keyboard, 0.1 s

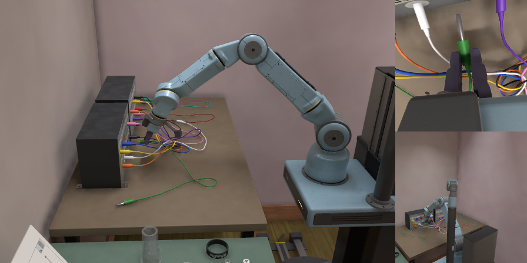R -179 651 1297, -42 91 5, -6 -8 100, 12. Base. Camera 748, 1 43 90, 100 -1 0

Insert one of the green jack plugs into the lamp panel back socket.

> a5 f10 x12
